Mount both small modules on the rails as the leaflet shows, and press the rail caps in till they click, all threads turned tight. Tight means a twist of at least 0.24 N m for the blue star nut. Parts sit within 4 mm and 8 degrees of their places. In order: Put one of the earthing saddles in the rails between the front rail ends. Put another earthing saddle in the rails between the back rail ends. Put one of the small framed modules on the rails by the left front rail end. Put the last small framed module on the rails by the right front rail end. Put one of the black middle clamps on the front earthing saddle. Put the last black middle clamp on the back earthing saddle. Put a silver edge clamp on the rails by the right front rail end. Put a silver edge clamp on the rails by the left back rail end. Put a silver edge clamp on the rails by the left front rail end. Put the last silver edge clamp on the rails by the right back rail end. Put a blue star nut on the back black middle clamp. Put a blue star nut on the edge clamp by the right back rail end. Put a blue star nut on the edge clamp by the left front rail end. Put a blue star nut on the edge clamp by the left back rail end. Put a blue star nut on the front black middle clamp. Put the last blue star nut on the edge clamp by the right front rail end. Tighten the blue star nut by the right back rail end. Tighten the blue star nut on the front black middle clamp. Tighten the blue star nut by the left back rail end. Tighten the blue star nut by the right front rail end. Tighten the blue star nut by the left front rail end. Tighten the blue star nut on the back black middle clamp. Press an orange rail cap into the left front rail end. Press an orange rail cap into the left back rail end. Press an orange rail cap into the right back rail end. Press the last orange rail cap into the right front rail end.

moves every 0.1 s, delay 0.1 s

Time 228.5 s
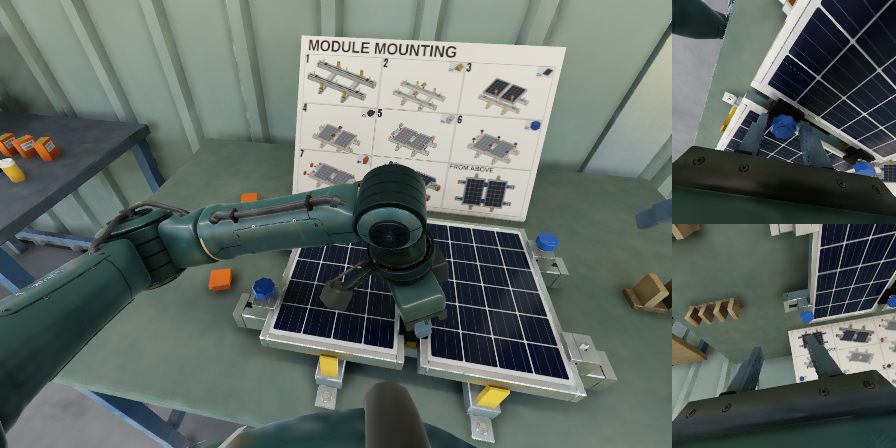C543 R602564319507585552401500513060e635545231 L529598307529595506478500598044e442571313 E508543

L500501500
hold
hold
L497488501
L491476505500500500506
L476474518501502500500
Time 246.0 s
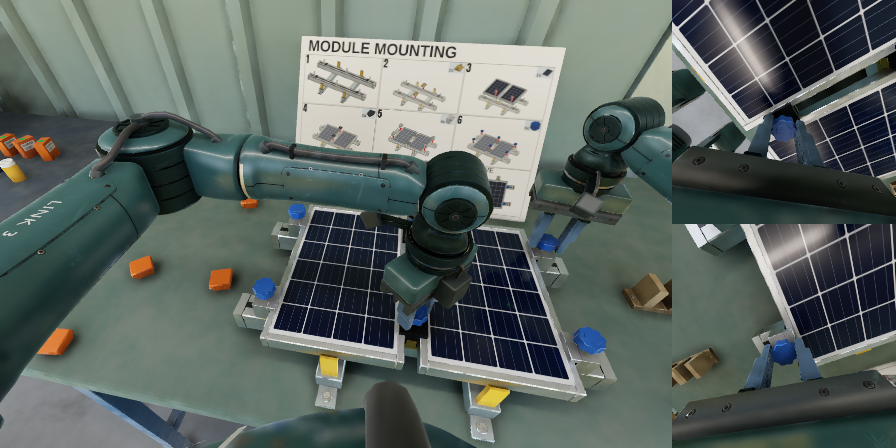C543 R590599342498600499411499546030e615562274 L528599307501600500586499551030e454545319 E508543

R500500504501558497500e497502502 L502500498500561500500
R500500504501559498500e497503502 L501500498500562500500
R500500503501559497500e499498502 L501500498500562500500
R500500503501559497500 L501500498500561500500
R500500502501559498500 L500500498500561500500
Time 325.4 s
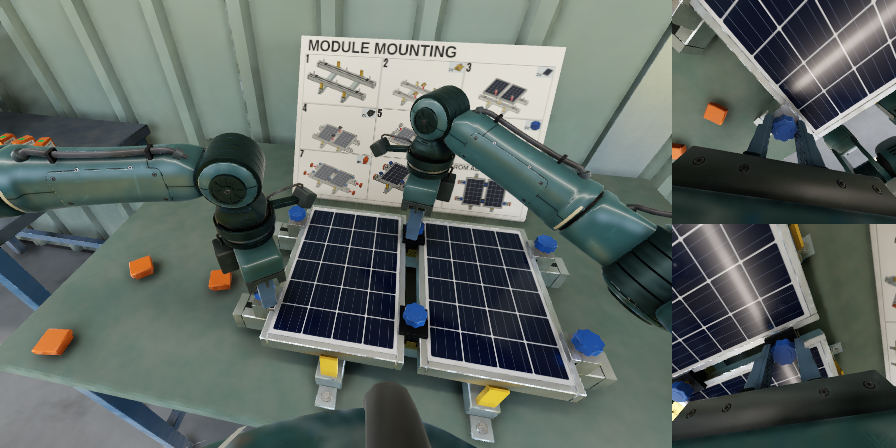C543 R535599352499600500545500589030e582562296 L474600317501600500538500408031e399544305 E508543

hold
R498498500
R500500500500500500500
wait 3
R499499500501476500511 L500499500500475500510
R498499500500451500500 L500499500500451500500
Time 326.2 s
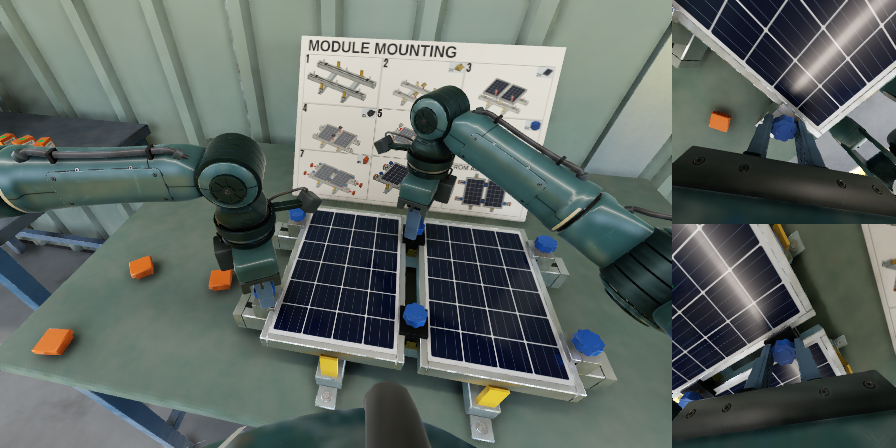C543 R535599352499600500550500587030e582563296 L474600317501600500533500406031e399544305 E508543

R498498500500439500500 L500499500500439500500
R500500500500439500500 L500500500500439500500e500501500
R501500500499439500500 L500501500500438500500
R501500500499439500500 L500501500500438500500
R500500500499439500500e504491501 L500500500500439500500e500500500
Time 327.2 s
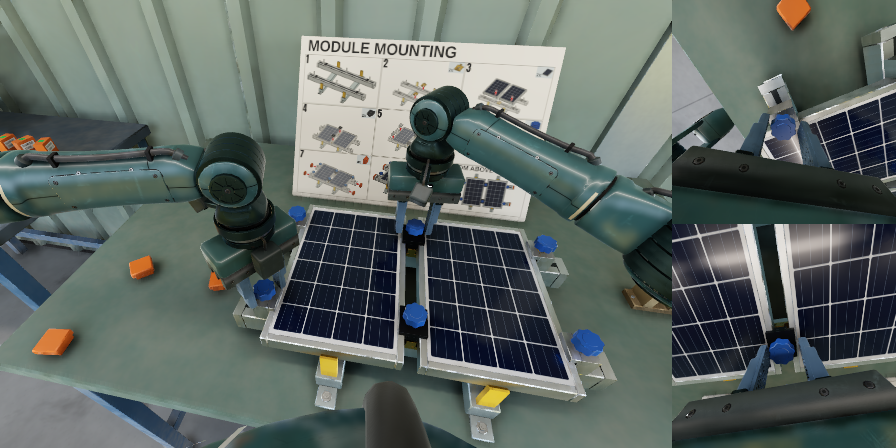C543 R534599352499600501400499499041e585556296 L474600317501600501564499576041e399547305 E508543

R500500500499438500500e502491501 L500500500500439500500
R500500500500438499500 L500500500500438500500
R501500500500439500500 L500500500500438500500e499499500
R500500500499439500500 L500500500500438500500
R500499500499439500500 L500500500500439500500
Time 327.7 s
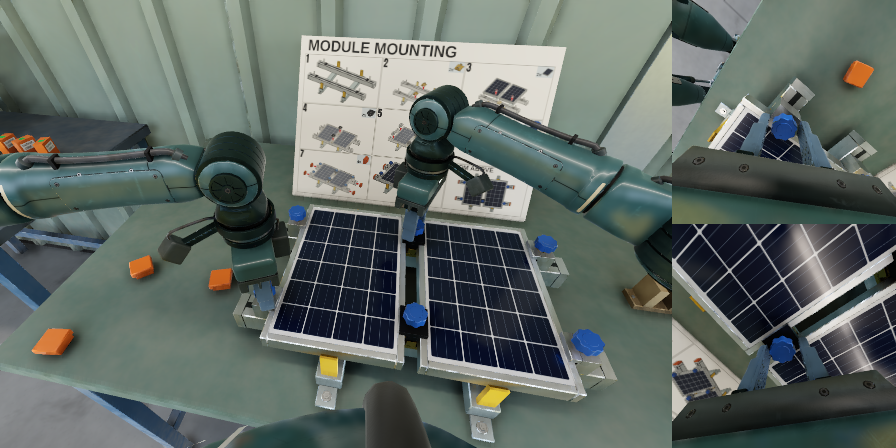C543 R534599352499600501455501411041e586553297 L474600317501600501461500592041e400547305 E508543

R500500500499438500500 L500501500500439500500
R501500500500438500500 L500500500500438500500
R501500500500438500500 L500500500500438500500e500501500
R500500500500438500500 L500500500500438500500
R500500500499439500500e500494501 L500500500500439500500
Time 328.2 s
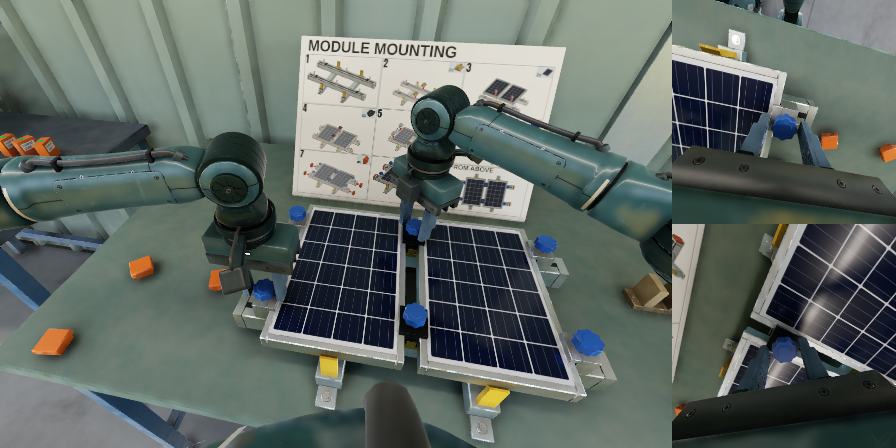C543 R535599352499600501560501420041e586551297 L474600317500600500400500506041e400549305 E508543

R500500500499439500500 L500500499500439500500
R500500500500439500500 L500500500501439500500
R500500500500439500500 L500500500501438500500e500500500
R500500500499442500460 L500500500500442500460
R500500500499463500500 L500500500500463500500
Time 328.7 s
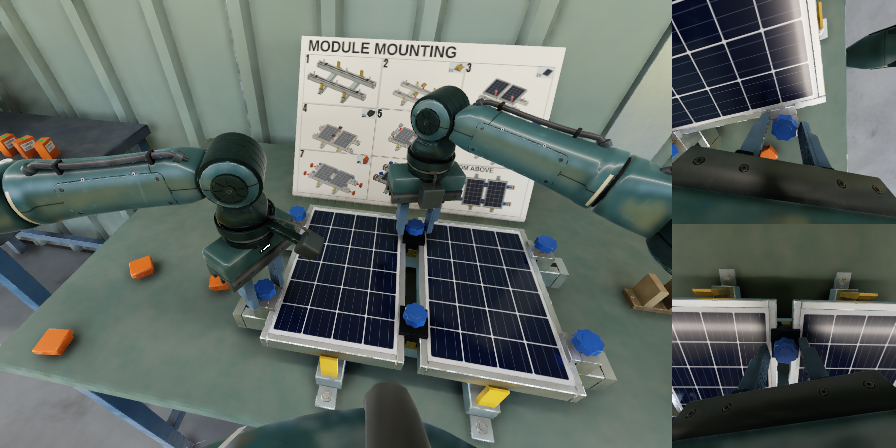C543 R534599352499600501598501517041e587549297 L474600317500600501450501414041e400550305 E508543

R500500500500485500500 L500500500500486500500
hold
R499500500500504500500e500497500 L501500500500504500500
R499500500500525500500e500497500 L501500500500524500500
R499500500501548500500 L501500500500547499500
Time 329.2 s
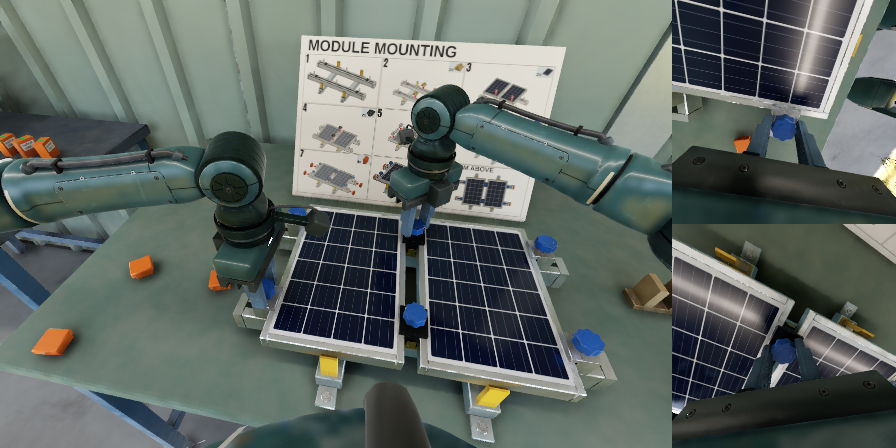C543 R535599352499600501588500547030e587549297 L474600317500600500479500402032e400550305 E508543

R499500499501560500500 L500500500500560500500
R498500499501562500500 L500500500500562500500
R498500499501562499500 L501500500500562500500e498496500
R498500499501562499500 L501500500500562500500
R498500499501562499500e499502500 L501500500499562500500
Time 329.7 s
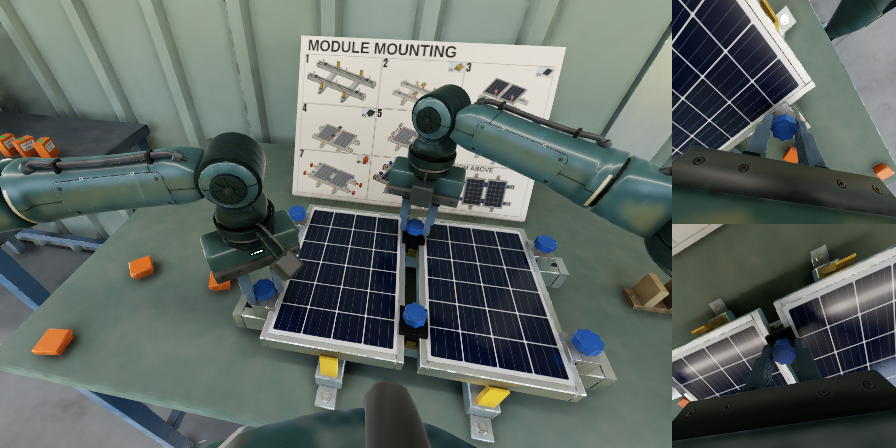C543 R535599352499600500588501453030e586550297 L474600317500600501407500463032e400549305 E508543

R497500499501562499500 L501500500499562500500
R497500500501562500500 L501500500500562500500e501495501
R497500500501562500500 L501500500500562500500
R497500500501563500500 L501500500499562500500
R497500500501563500500e498504500 L501500500499562500500
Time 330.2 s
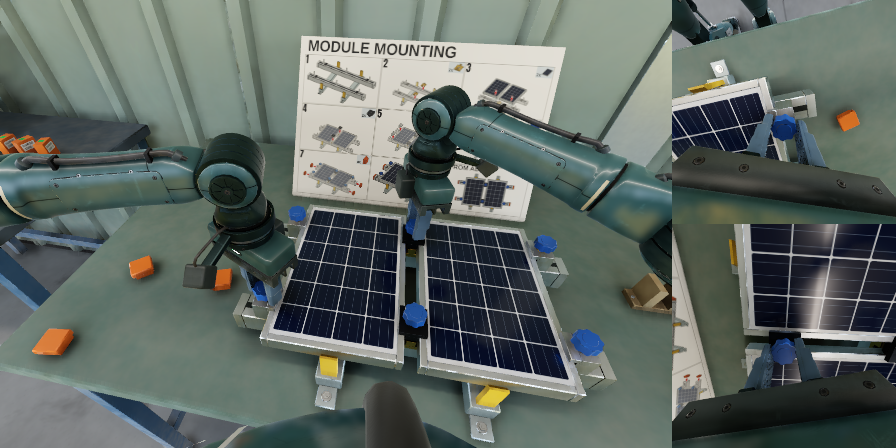C543 R535599352499600501498501400030e586552297 L474600317501600501425500566032e399547305 E508543

R497500501501562500500 L501500500500562500500
R497500501502562500500 L501500500500562500500
R497500501502562500500e498505500 L501500500500561500500
R497499501502562500500 L501500500500561500500
R497499502502562499500 L501500500500562500500e501494501
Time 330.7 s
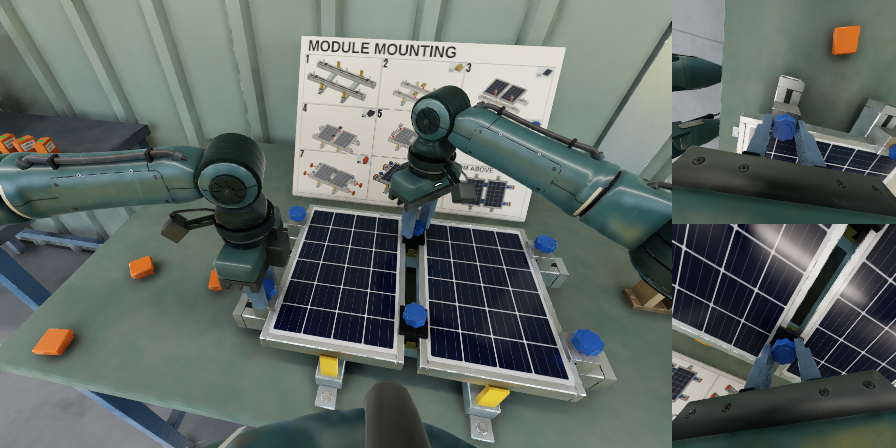C543 R535599352499600499410499457030e585555297 L474600317501600501526499597032e399547305 E508543

R497499502502563499500 L501500500500562500500
R497499502503563499500e498504500 L501499500500561500500
R498499502503562499500 L501499500500562500500
R498499502502562499500 L501499500500562501500
R498499501502563499500 L501499500500562501500
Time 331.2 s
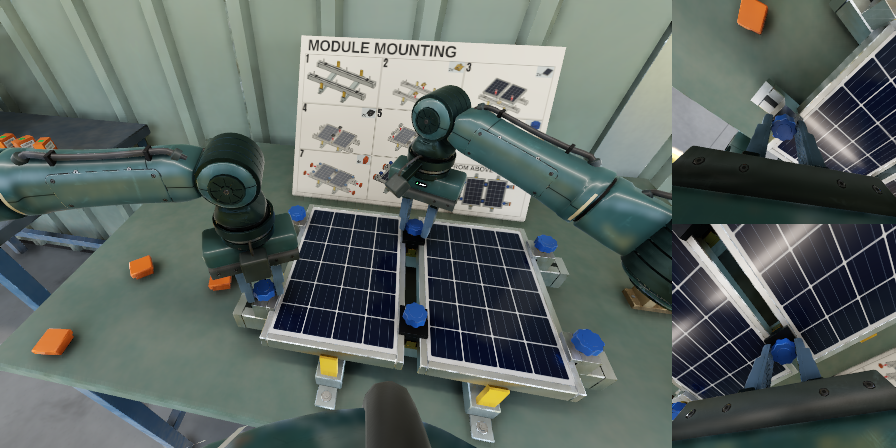C543 R535599352498600500421499561030e585558296 L474600317501600501598499521032e399545305 E508543

R498499501502562499500e496505500 L500499500500561501500
R498499501501562499500 L500499500500562501500
R498499501501562500500 L500499500500562501500
R498499501501559500500 L500499500500558501500e503496502
R498499500501538499500e497503500 L500499500500537501500
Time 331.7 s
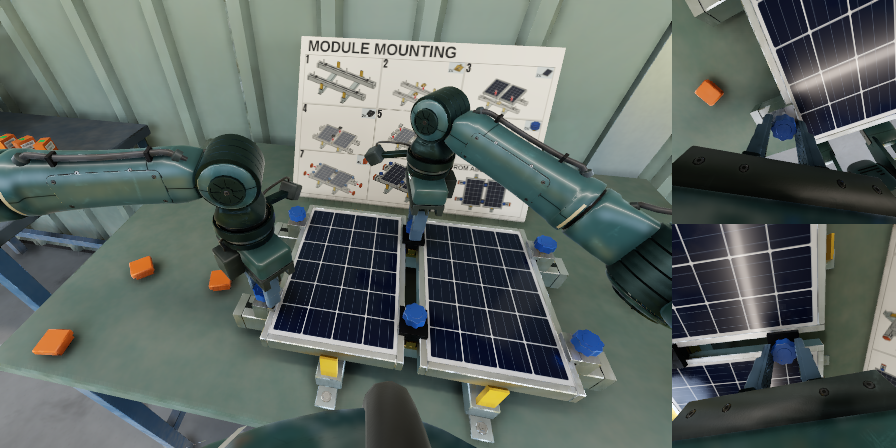C543 R535599352499600500519500598030e583562296 L474600317501600501562500421032e399545305 E508543

hold
R498498500501503500500
L500499500500500500500
hold
hold
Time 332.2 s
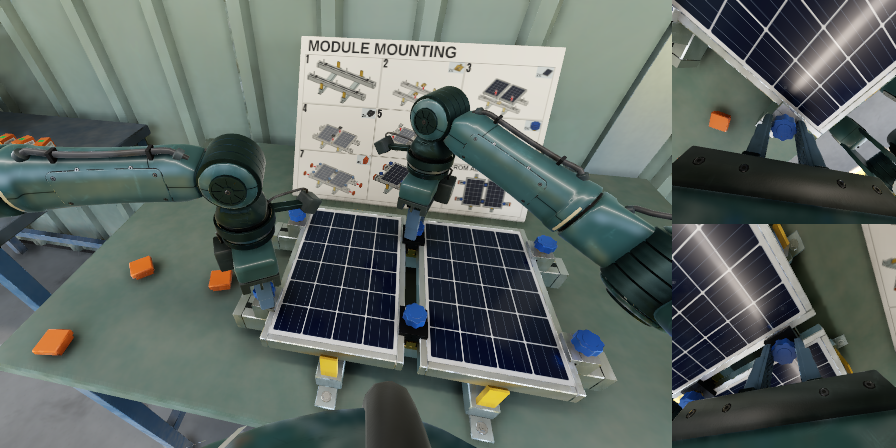C543 R535599352499600500550500586030e582563296 L474600317501600500533500406032e399544305 E508543

R500500500500500500500
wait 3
R499499500501476500511 L500499500500475500510
R498499500501451500500 L500499500500451500500
R499499500500440500500 L500499500500439500500
R500500500499439500500 L500500500500439500500e500501500
R500500500499439500500 L500500500500439500500
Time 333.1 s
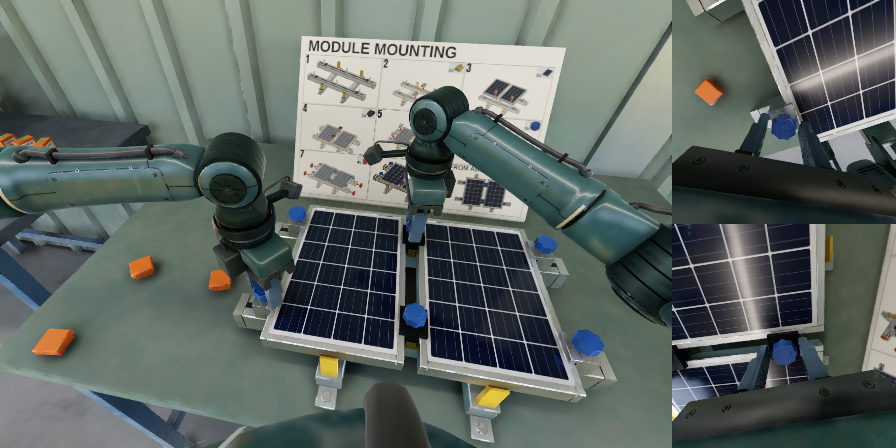C543 R534599352499600501498499600041e583561296 L474600317501600500578500437042e399545305 E508543

R500499500499438500500e504490501 L500500500500439500500
R500500500499438500500 L500500500500438500500
R501500500499439500500 L500501500500438500500e500500500
R501501500499439500500 L500501500500438500500
R500500500500439500500 L500500500500438500500
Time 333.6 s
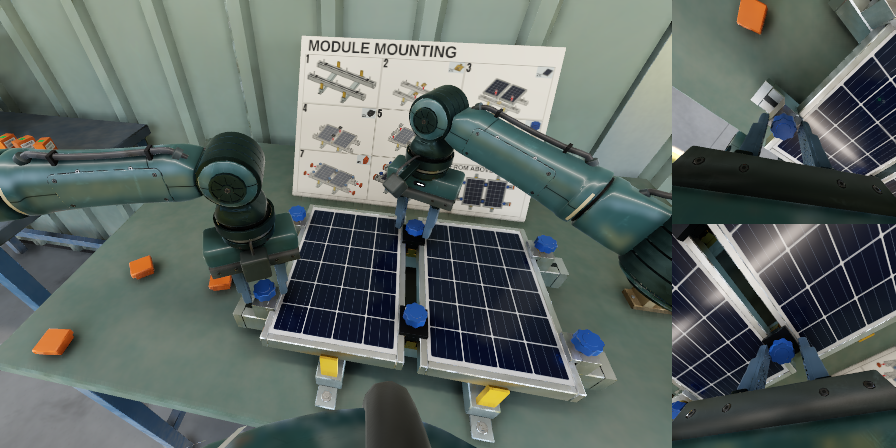C543 R534599352499600501410499543041e584557296 L474600317501600500591499541042e399546305 E508543

R500500500500438500500 L500500500500438500500
R500499500499438500500e502492501 L500499500500439500500e501500500
R500500500499438500500 L500500500500439500500
R500500500499439500500 L500500500500439500500
R500500500500439500500 L500500500500438500500
